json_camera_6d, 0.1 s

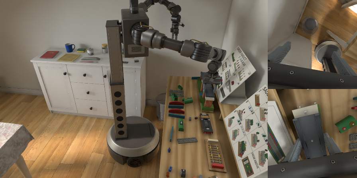R 545 14 1398, 3 84 54, -98 -7 17, 58. L 412 -508 1973, 3 84 54, 7 54 -84, 110. Base. Camera 1716, -3 -84 -54
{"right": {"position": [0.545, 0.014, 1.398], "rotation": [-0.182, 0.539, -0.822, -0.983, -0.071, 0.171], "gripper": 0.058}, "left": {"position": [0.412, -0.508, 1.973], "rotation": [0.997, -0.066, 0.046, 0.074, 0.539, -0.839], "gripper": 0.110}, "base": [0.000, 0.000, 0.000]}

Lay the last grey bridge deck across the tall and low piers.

{"right": {"position": [0.545, 0.016, 1.399], "rotation": [-0.182, 0.538, -0.823, -0.983, -0.072, 0.170], "gripper": 0.048}, "left": {"position": [0.413, -0.508, 1.973], "rotation": [0.997, -0.066, 0.046, 0.075, 0.539, -0.839], "gripper": 0.110}, "base": [0.000, 0.000, 0.000]}
